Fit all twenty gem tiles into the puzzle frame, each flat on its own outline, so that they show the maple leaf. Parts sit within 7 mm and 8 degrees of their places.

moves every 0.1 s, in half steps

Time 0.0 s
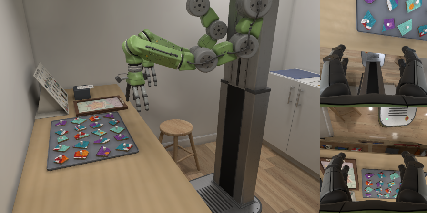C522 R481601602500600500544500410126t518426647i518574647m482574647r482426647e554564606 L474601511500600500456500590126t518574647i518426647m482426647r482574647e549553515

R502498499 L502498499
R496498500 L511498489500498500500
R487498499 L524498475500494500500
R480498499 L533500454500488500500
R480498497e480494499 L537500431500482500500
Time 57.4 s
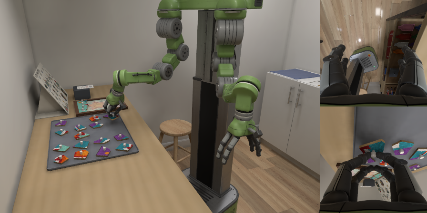C522 R432634566467587537425500434008t518489647i518512647m482508645r482493645e504585600 L573628444500600500406500466126t518574647i518426647m482426647r482574647e577586518

hold
hold
R492488516500504500500
R479478534500508500500
R466478555500512500500
R458484571500514500500
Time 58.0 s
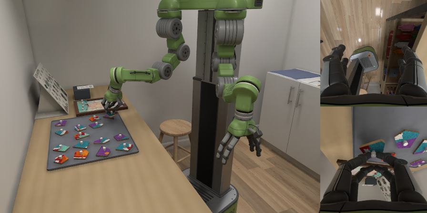C522 R428631572469587539421500438008t518489647i518512647m482508645r482493645e503585601 L573628444500600500406500466126t518574647i518426647m482426647r482574647e577586518

R447488588500516500500
R439492600500518500500
R433496607500520500500
R431498608501520502500
R432500609503520501500
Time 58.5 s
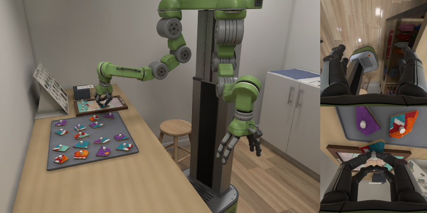C522 R412630598477587543412500452008t518489647i518512647m482508645r482493645e496585603 L573628444500600500406500466126t518574647i518426647m482426647r482574647e577586518

R434498609503520501500
R434498609501520502500
R434498609501520502500
R434500609501520502500
R433500607501520502500
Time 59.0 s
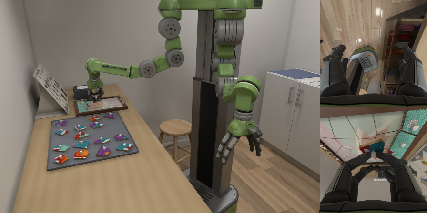C522 R395630626485587547405501469008t518489647i518512647m482508645r482493645e480583607 L573628444500600500406500466126t518574647i518426647m482426647r482574647e577586518

R435504602501518502500
R439506596501516502500
R450514579501514502500
R462518561501512502500
R479526534501508502500
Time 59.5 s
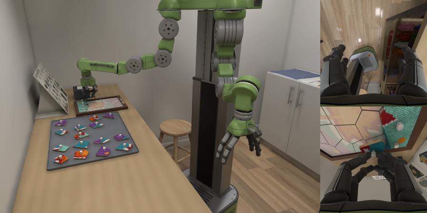C522 R381633649493587549401501484008t518489647i518512647m482508645r482493645e462577614 L572628444500600500406500466126t518574647i518426647m482426647r482574647e577586518

R493528514
R501520502
hold
hold
hold
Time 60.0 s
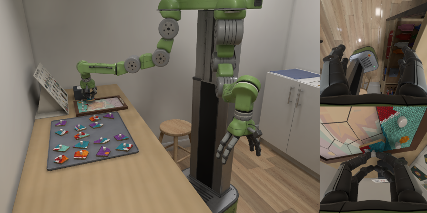C522 R379637651493587549401500485008t518489647i518512647m482508645r482493645e461577615 L573628444500600500406500466126t518574647i518426647m482426647r482574647e577586518

hold
R501498497
hold
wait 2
R504500499
R504504499
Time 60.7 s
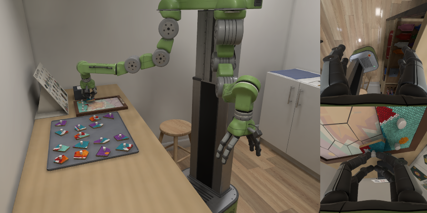C522 R380638650493587549401500485008t518489647i518512647m482508645r482493645e461578615 L573628444500600500406500466126t518574647i518426647m482426647r482574647e577586518

R502506499
R503506501
R503508501
R503510501
R498508501
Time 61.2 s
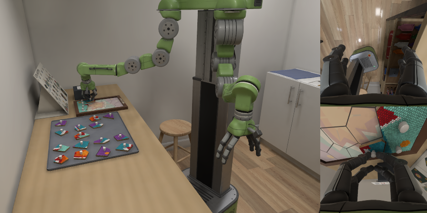C522 R380640650493587549401500485008t518489647i518512647m482508645r482493645e461578615 L573628444500600500406500466126t518574647i518426647m482426647r482574647e577586518

R494504500
R496502500
R498500501t500504498i500495498
Rt500501500i500498500m500499500r500501500
R502500499t500499500i500501500m500501500r500499500
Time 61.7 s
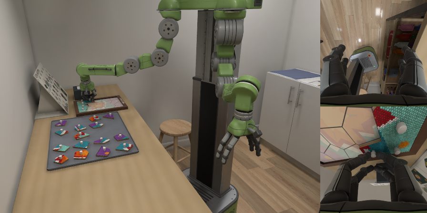C522 R378641650493587549401500485009t518488647i518513647m482508645r482493645e459578615 L572628444500600500406500466126t518574647i518426647m482426647r482574647e577586518

Rt500499500i500501500m500502500r500498500
Rt500498500i500502500m500502500r500497500
Rt500498500i500503500m500503500r500497500
Rt500496500i500504500m500504500r500496500
Ri500502500m500504501r500495501
Rm500504501r500495501
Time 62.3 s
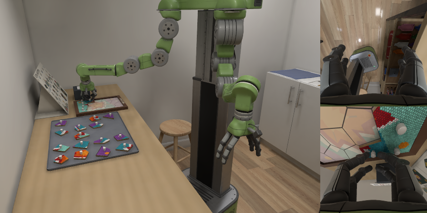C522 R378641650493587549401500485018t518483647i518517647m482512645r482488645e459578615 L572628444500600500406500466126t518574647i518426647m482426647r482574647e577586518

R503496501m500504501r500495501
R503480501500502500500m500503501
R504462494500506500500r500498501
R515458468500514500500
R527466438500524500500
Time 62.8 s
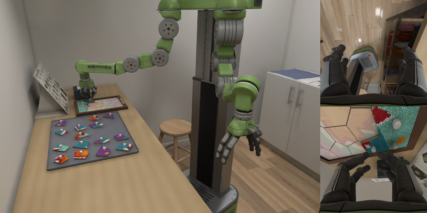C522 R379636647495587550401500490018t518483647i518517647m482516646r482483647e460576613 L572628444500600500406500466126t518574647i518426647m482426647r482574647e577586518

R536476408500534500500m500501500e495484461
R544486390500542500500e492482454
R549494381499546498500
R549496377499546498500
R549498377499546498500
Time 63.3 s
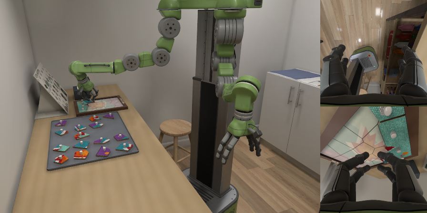C522 R391632620512587548403500525018t518482647i518517647m482517646r482483647e459570602 L572628444500600500406500466126t518574647i518426647m482426647r482574647e577585518

R549498377500546500500e484476450
R546500380500546500500e485486452 Le499502498
R545504387499542498500e484482455
R540506402497538499500e484482461 Le499496498
R533510417497532499500
